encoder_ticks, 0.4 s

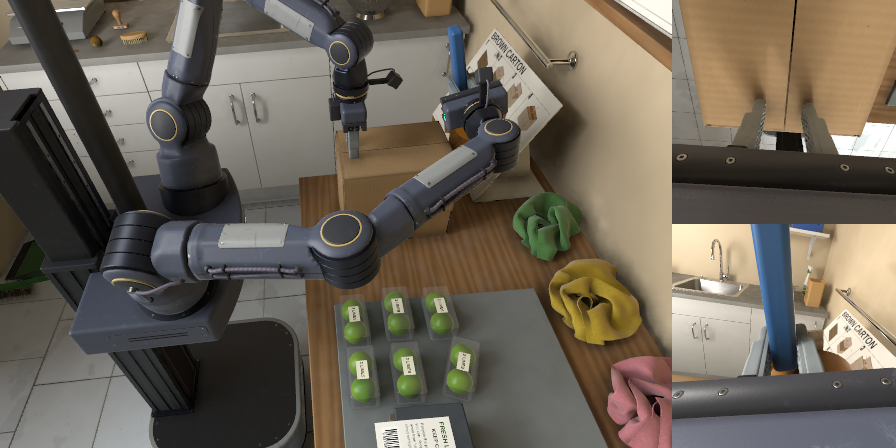R joints 10 78 75 43 -3 61 -93, 657 91 1207, 0 100 0, 97 0 23, 22. L joints -22 27 4 95 -21 69 35, 440 80 1080, 0 0 -100, -1 -100 0, 36. Torso joints 563. Base. Camera 351 -725 1657, 4 71 -71, 99 -10 -5
2167,2935,2900,2532,2014,2745,984,22,1795,2353,2095,3129,1806,2828,2450,36,563,0,0,2048

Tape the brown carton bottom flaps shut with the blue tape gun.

2193,2891,2918,2617,2011,2703,960,0,1800,2359,2093,3139,1805,2812,2448,36,562,0,0,2048
